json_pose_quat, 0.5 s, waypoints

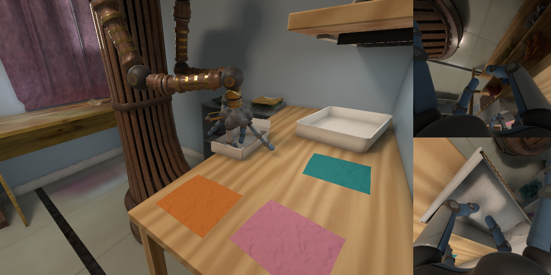R 608 0 825, -1 21 -98, -9 97 21, 26, tips 0 -22 178, 146 0 157, 0 24 179, -145 0 159. L 405 246 811, 15 -21 -97, 34 93 -15, 30, tips 0 25 179, 146 0 158, 0 -24 179, -153 1 150. Base. Camera 1010 -642 1178, -62 68 -40, 75 66 -4
{"right": {"position": [0.608, 0.000, 0.825], "rotation": [0.001, 0.046, -0.994, -0.104], "gripper": 0.026, "thumb": [0.000, -0.022, 0.178], "index": [0.146, 0.000, 0.157], "middle": [0.000, 0.024, 0.179], "ring": [-0.145, 0.000, 0.159]}, "left": {"position": [0.405, 0.246, 0.811], "rotation": [0.091, 0.167, 0.977, -0.092], "gripper": 0.030, "thumb": [0.000, 0.025, 0.179], "index": [0.146, 0.000, 0.158], "middle": [0.000, -0.024, 0.179], "ring": [-0.153, 0.001, 0.150]}, "base": [0.000, 0.000, 0.000]}

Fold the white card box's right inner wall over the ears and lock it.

{"right": {"position": [0.605, 0.000, 0.816], "rotation": [0.005, 0.046, -0.993, -0.108], "gripper": 0.040, "thumb": [0.000, -0.036, 0.184], "ring": [-0.146, 0.000, 0.158]}, "left": {"position": [0.406, 0.239, 0.818], "rotation": [0.092, 0.170, 0.977, -0.092], "index": [0.146, 0.000, 0.157], "middle": [0.000, -0.025, 0.179], "ring": [-0.149, 0.000, 0.155]}}
